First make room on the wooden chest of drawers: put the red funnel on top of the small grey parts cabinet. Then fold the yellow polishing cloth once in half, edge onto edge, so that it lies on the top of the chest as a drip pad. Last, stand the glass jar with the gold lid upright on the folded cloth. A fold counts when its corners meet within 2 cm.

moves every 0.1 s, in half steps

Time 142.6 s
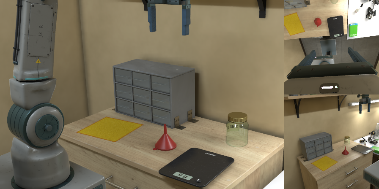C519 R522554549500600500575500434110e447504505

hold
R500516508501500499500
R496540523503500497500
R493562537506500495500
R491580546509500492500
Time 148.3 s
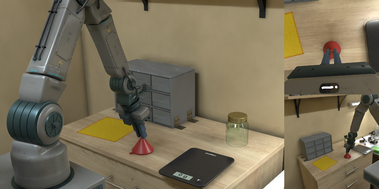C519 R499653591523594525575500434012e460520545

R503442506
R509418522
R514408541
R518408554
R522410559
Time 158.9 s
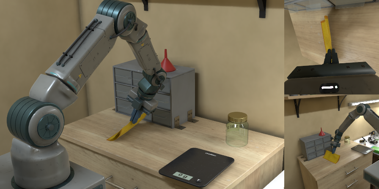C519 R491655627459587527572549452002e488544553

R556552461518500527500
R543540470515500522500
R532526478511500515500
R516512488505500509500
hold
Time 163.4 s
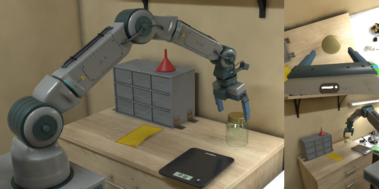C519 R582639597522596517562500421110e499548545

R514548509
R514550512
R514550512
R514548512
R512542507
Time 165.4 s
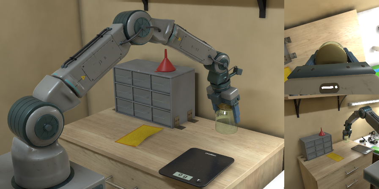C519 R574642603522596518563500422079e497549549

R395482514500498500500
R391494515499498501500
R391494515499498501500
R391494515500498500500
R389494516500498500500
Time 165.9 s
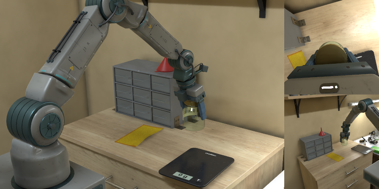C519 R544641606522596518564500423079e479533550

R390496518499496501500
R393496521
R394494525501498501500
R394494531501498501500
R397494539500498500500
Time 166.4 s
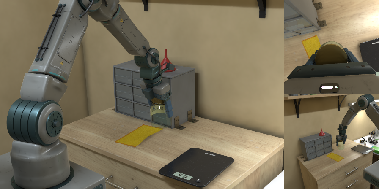C519 R515639613521596518566500425079e462525552

R404498549
R416510554500498500500
R432528553500496500500
R453548538
R474560522
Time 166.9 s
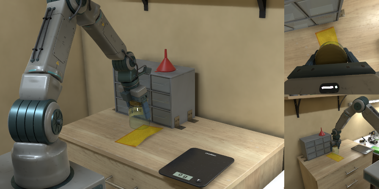C519 R497647625521596518567499426079e450529560

R488554508
R494540503
R497526500
R499516499
hold
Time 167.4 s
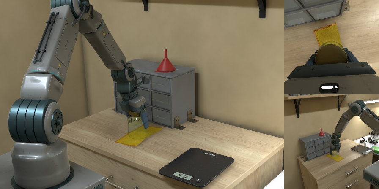C519 R495656626521596519567500426079e451534565

hold
R501502499
hold
R500498500
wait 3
R500500500500500500531
hold
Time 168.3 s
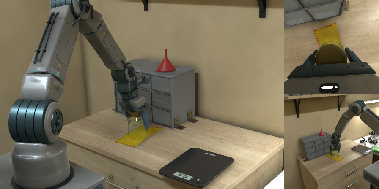C519 R495656626521596518567500426105e451534565

hold
hold
hold
R496484496
R493464493
R489444488
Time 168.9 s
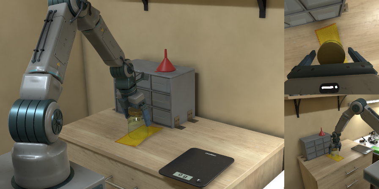C519 R494650625521596519567500426110e450532563

R486432485
R486424488
R489420491
R492422491
R493426493
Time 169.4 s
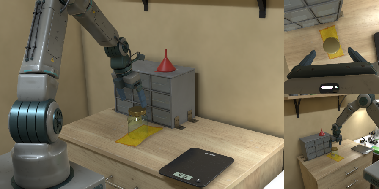C519 R491630622521596519567500426110e444521552

R496442496
R497458497
R500478500
R500492500
hold
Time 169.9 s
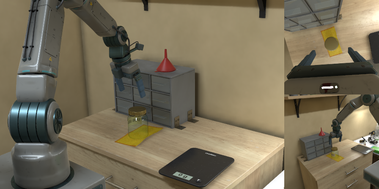C519 R491622621521596518567500426110e442517546

hold
hold
hold
hold
hold
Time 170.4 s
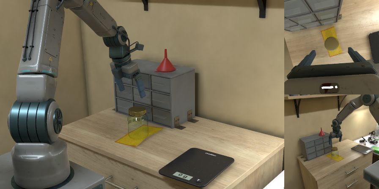C519 R491622621521596518567500426110e442517546

hold
hold
hold
hold
hold
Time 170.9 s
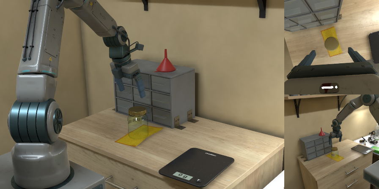C519 R491622621521596518567500426110e442517546

done
